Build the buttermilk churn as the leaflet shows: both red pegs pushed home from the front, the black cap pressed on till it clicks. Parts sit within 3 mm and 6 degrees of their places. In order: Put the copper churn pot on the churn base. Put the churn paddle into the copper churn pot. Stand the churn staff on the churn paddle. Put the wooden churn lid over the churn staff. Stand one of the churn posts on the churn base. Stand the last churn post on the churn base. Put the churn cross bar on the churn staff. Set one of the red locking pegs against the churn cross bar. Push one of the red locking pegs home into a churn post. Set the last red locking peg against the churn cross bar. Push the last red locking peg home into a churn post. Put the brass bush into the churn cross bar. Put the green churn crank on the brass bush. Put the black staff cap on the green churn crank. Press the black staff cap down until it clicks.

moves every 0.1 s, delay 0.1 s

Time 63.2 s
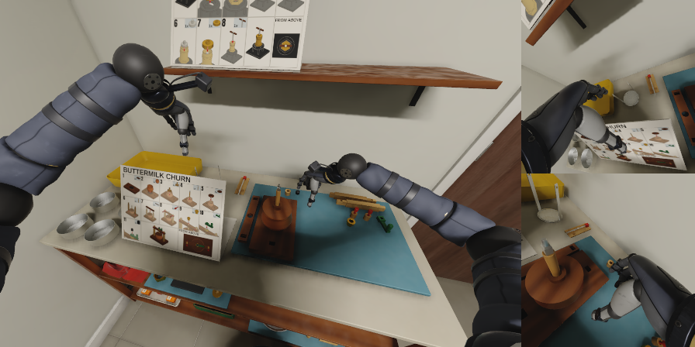C539 R544622368476596489480506598057t515497624i515596626m506544574r490540566l479539560e618582293 L448562363500600500516500401096t515512623i521394624m504394625r487393622l472396602e397551292

R545524513501514487500
R545525513502513487500
R544524513502513487500
R544524513501514487500
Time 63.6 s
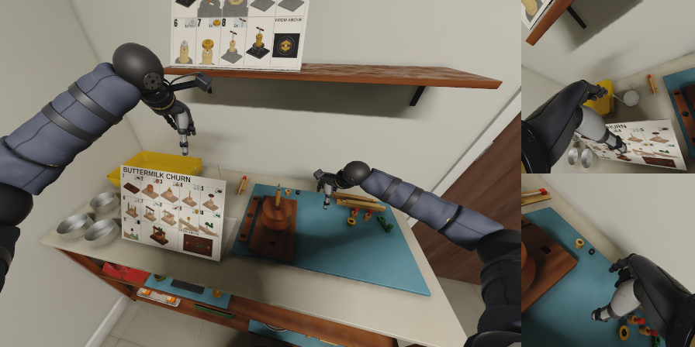C539 R564633375493600494501506600057t515497624i515596626m506544574r490540566l479539560e620582290 L448562363500600500516500401096t515512623i521394624m504394625r487393622l472396602e397551292

R543524514501514487500
R540522513501512488500
R531518510501509491500
R521512506501507493500
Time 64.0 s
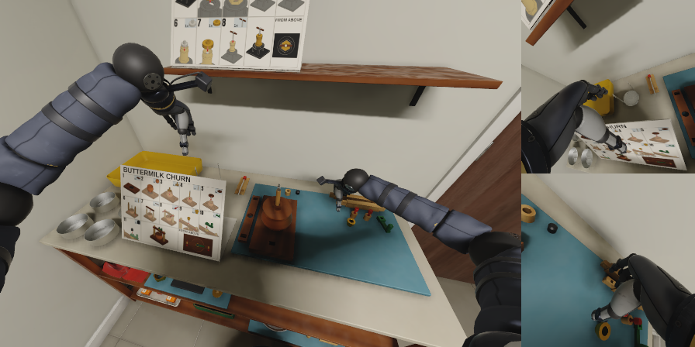C539 R584643381511599495522502597057t515497624i515596626m506544574r490540566l479539560e618585291 L448562363500600500516500401096t515512623i521394624m504394625r487393622l472396602e397551292

R511506503
R503501501
hold
hold
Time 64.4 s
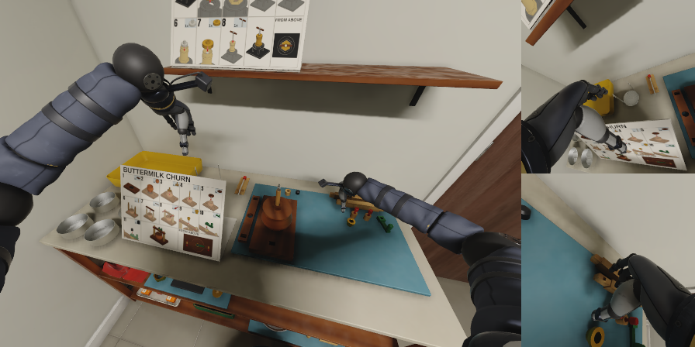C539 R590647383516599495528500596057t515497624i515596626m506544574r490540566l479539560e616586292 L448562363500600500516500401096t515512623i521394624m504394625r487393622l472396602e397551292

R500504500
R500509500e498500503
R499512500
R499511500
R499512499
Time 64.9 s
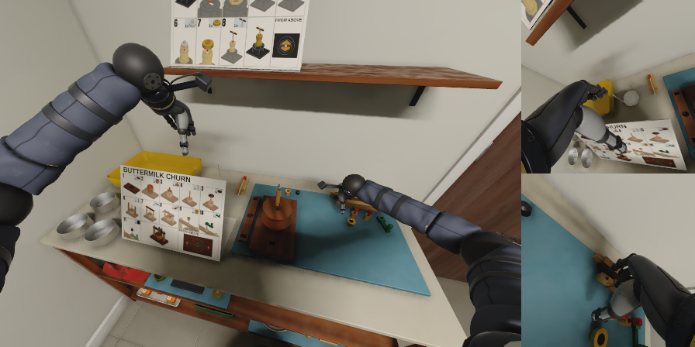C539 R590650383516599495528500596057t515497624i515596626m506544574r490540566l479539560e616587293 L448562363500600500516500401096t515512623i521394624m504394625r487393622l472396602e397551292

R499510500
R499506500
R500502499
R499500495
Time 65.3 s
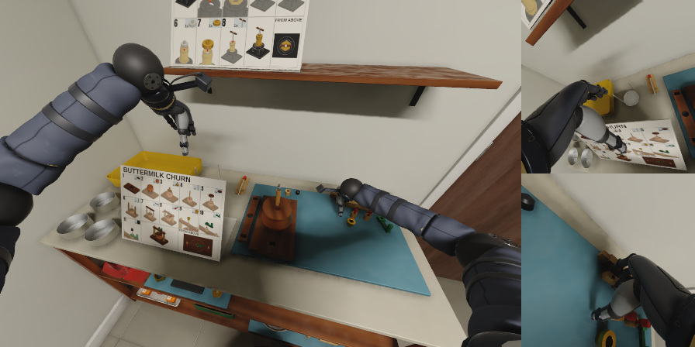C539 R590654383516599495528500596057t515497624i515596626m506544574r490540566l479539560e615589293 L448562363500600500516500401096t515512623i521394624m504394625r487393622l472396602e397551292

R498499491
R498499489
R498500489
R498500490
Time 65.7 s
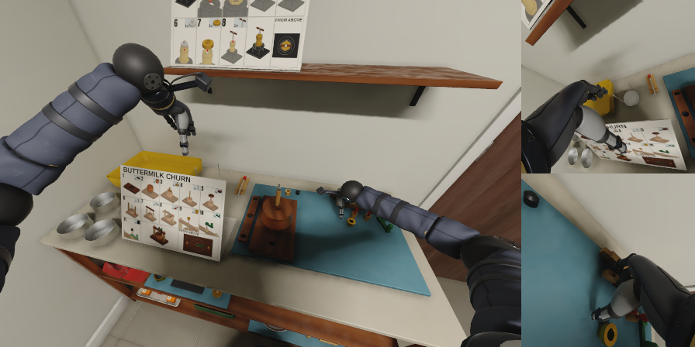C539 R589654379516599495528500596058t515497624i515596625m506544574r490540566l479539560e617588291 L448562363500600500516500401096t515512623i521394624m504394625r487393622l472396602e397551292

R498500490
R498500490
R498498490
R498490494
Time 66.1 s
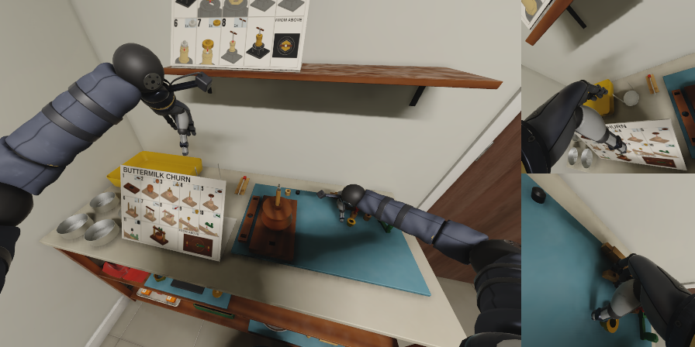C539 R588654375516599495528500596058t515497624i515597625m506544574r490540566l479539560e619588288 L448562363500600500516500401096t515512623i521394624m504394625r487393622l472396602e397551292

R500481499
R500476501
R501476501500500499500
R506481503499498497500
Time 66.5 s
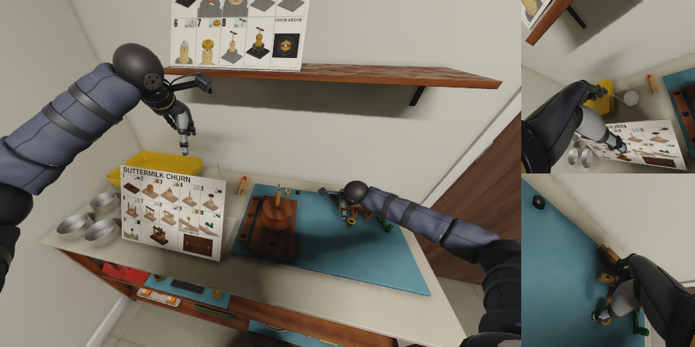C539 R588647374516599495528500596058t515497624i515596625m506544574r490540566l479539560e621585287 L448562363500600500516500401096t515512623i521394624m504394625r487393622l472396602e397551292

R512487505499496495500
R518492506499493492500
R523496507498491490500
R525497508498491489500
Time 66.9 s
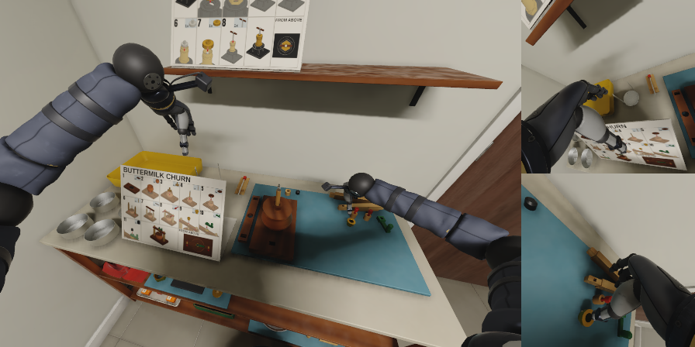C539 R593641376524597496522499598058t515497624i515596625m506544574r490540566l479539560e622582287 L448562363500600500516500401096t515512623i521394624m504394625r487393622l472396602e397551292

R524497508499490489500
R524497508499490489500
R524497508498491489500e502494500
R519498506499493491500e502494500
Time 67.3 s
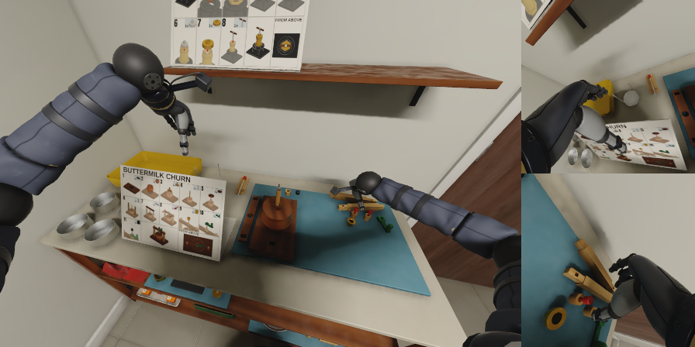C539 R605639380541591498507499600058t515497624i515596625m506544574r490540566l479539560e623580287 L448562363500600500516500401096t515512623i521394624m504394625r487393622l472396602e397551292

R514499504500495493500
R507500502499497496500
R502499501
hold
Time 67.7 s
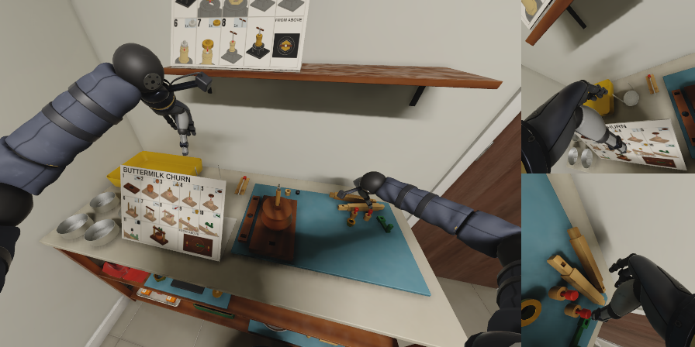C539 R611639382550586500499500600058t515497624i515596625m506544574r490540566l479539560e623579287 L448562363500600500516500401096t515512623i521394624m504394625r487393622l472396602e397551292

hold
Ri501501500m500500501
Rt500498500i503503500m499501512
Rt500494500i506506500m499513534
Rt500492499i507508499m499544547
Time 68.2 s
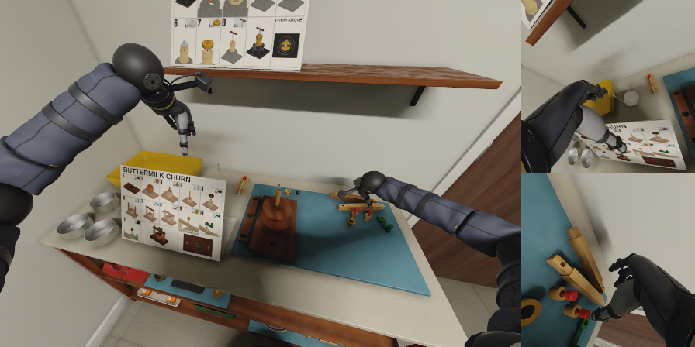C539 R611639382550586500499500600059t515497624i516598626m506543578r490540566l479539560e623579287 L448562363500600500516500401096t515512623i521394624m504394625r487393622l472396602e397551292

Rt500493499i506506499m501557536
Rm501547515
Rm501525502
Rm501509499
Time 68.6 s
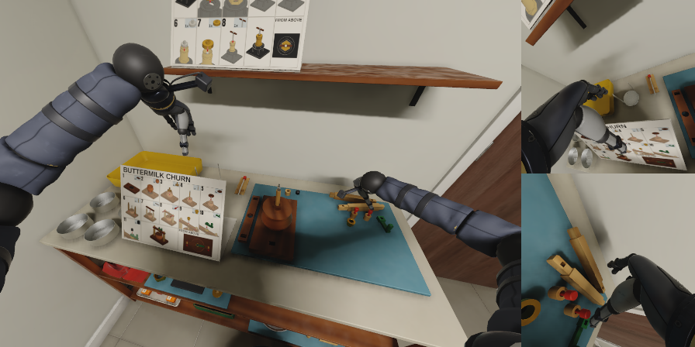C539 R611639382550586500499500600096t515488623i524605625m506601626r490540566l479539560e623579287 L448562363500600500516500401096t515512623i521394624m504394625r487393622l472396602e397551292

hold
Rt500510502i500491501m500491500
Rt500517502i500488501m500488500
Rt500516501i500488500m500488500
